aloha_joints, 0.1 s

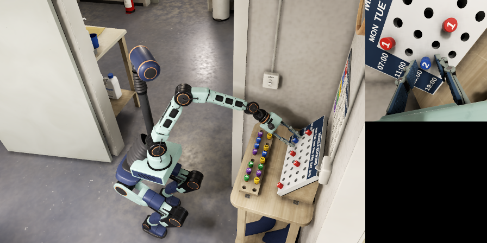R joints -39 27 -20 87 -35 20 97, 737 213 878, 82 0 -57, -40 -71 -58, 45. Torso joints 53. Base. Camera 748 -1003 2115, -34 65 -68, 92 38 -10
[-0.676, 0.465, -0.355, 1.514, -0.607, 0.345, 1.700, 0.33, 0.053, 0.000, 0.000, 0.000]

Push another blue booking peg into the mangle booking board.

[-0.653, 0.431, -0.313, 1.516, -0.577, 0.392, 1.655, 0.33, 0.053, 0.000, 0.000, 0.000]
